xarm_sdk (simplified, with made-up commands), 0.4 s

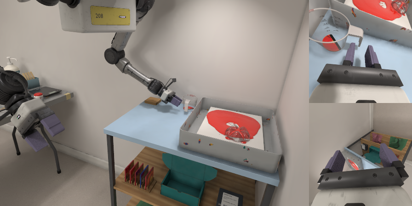R 322 -420 209, 65 22 -73, -69 -24 -68, 94. L 235 355 69, 88 25 -40, 32 -94 10, 29. Base. Camera 853 -590 518, -60 70 -38, 75 66 3
right.set_servo_cartesian([322.0, -419.8, 208.7, -137.0, -0.3, -71.1])
right.set_gripper_position(849)
left.set_servo_cartesian([234.5, 355.1, 68.8, 165.9, -65.3, 31.4])
left.set_gripper_position(263)
base.move(0.0, 0.0, 0.0)

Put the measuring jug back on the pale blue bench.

right.set_servo_cartesian([321.9, -419.7, 208.7, -137.0, -0.3, -71.1])
left.set_servo_cartesian([199.8, 346.0, 130.5, 165.8, -65.4, 31.4])
base.move(-0.1, 0.0, 0.0)
